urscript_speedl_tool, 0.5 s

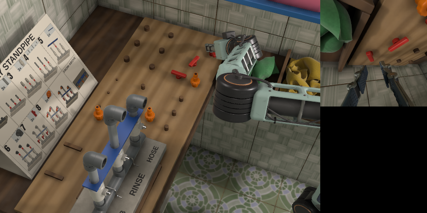R 189 1071 1135, -23 64 73, -96 0 -30, 36. Base. Camera 1156, 0 78 63, 100 0 0

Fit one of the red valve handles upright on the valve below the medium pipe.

speedl(in_tool([0.029, -0.010, 0.072, 0.00, 0.00, 0.00]), a=5)
rq_move(189)
set_base([0.000, 0.000, 0.000])
